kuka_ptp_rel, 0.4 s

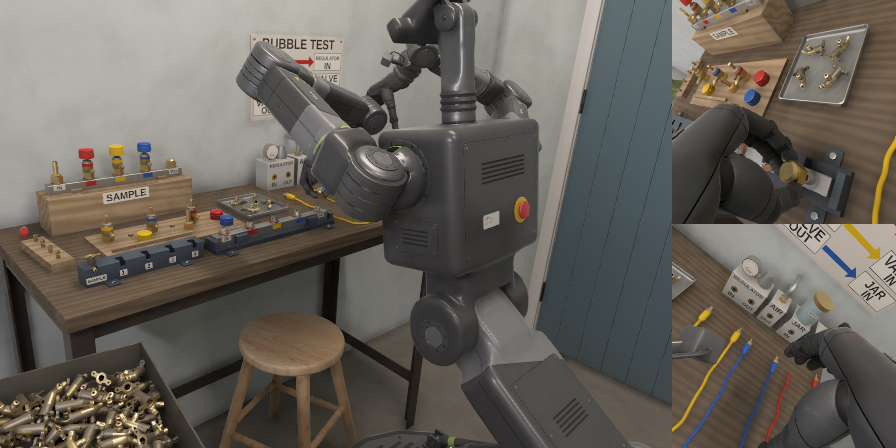R joints 120 58 -71 121 -96 98 -119, 452 -224 234, 0 0 -100, 100 0 0, 96, tips 15 -12 123, 21 106 124, 4 106 125, -13 107 122, -28 104 102. L joints 127 1 -107 103 91 -99 143, 440 -15 84, -1 0 -100, -68 -73 0, 15, tips 15 -31 124, 24 -63 125, 6 -59 125, -10 -43 56, -22 -42 51. Torso joints 167. Base. Camera -509 857 479, 67 -66 -35, -69 -73 6

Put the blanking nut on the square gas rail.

R: PTP_REL {A1 -0.02, A2 0.05, A3 0.01, A4 0.00, A5 0.00, A6 -0.03, A7 -0.05}
L: PTP_REL {A1 -0.45, A2 -0.16, A3 -0.44, A4 0.03, A5 -0.64, A6 0.38, A7 -0.16}
L: GRIP(0.0)
